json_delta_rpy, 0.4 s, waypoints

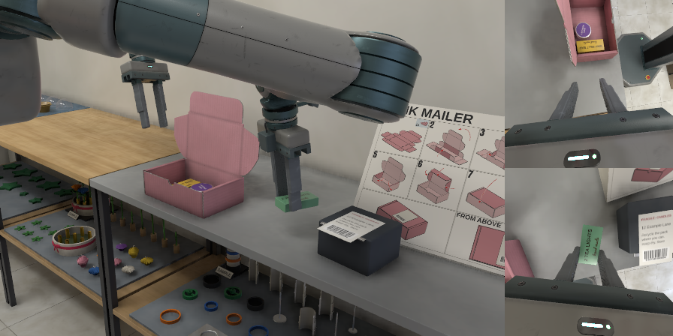R 530 -297 84, 13 -5 -99, -36 -93 0, 41. L 581 208 149, -13 -37 -92, -99 0 14, 49. Base. Camera -244 -877 492, 71 62 -33, 66 -75 1

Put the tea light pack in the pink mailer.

{"right": {"position": {"x": -8.8, "y": 149.2, "z": 17.2}, "rotation": {"roll": -0.3, "pitch": 0.3, "yaw": 13.3}, "grip": 0.30}, "left": {"position": {"x": 0.5, "y": 0.7, "z": -0.5}}, "base": {"forward": -0.1, "left": 0.1, "turn_left": 0.0}}
